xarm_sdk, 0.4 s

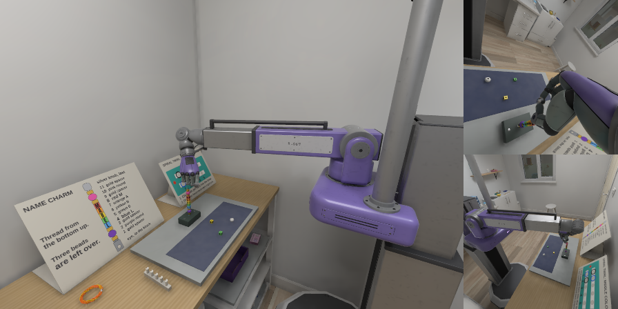R 606 224 983, 0 0 -100, -75 66 0, 0, tips 18 34 104, 19 60 104, 7 33 76, -8 30 69, -17 31 61. Camera 37 866 1398, 49 -82 -30, -86 -51 0
arm.set_servo_cartesian([605.7, 224.0, 983.1, 179.8, 0.0, -131.5])
arm.set_gripper_position(0)
arm.move_thumb(17.6, 33.9, 103.9)
arm.move_index(18.9, 60.4, 104.2)
arm.move_middle(6.9, 32.7, 76.0)
arm.move_ring(-7.8, 29.6, 68.7)
arm.move_little(-17.0, 31.1, 61.0)

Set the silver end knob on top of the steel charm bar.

arm.set_servo_cartesian([639.2, 240.0, 991.4, 179.8, -0.1, -123.0])
arm.set_gripper_position(3)
arm.move_thumb(17.4, 35.3, 102.6)
arm.move_index(18.8, 57.2, 102.8)
arm.move_middle(6.9, 32.7, 75.9)
arm.move_ring(-8.0, 29.6, 67.5)
arm.move_little(-16.3, 31.2, 61.5)
